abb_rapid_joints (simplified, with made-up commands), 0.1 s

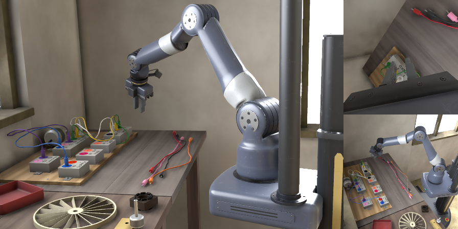R joints 17 43 65 -19 51 -84, 638 -238 137, 29 -35 -89, -92 18 -36, 24. Torso joints 428. Base. Camera -314 1203 458, 48 -86 -20, -88 -48 -4
MoveAbsJ [17.3,43.2,64.9,-18.8,50.6,-84.1], v10, fine, tool0;
g_MoveTo 24.4;
Set_torso [428.3];
Set_base [0.0,0.0,0.0];

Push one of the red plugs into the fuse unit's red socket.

MoveAbsJ [18.2,41.7,70.3,-26.4,46.4,-86.6], v400, fine, tool0;
Set_base [-0.1,0.0,0.0];
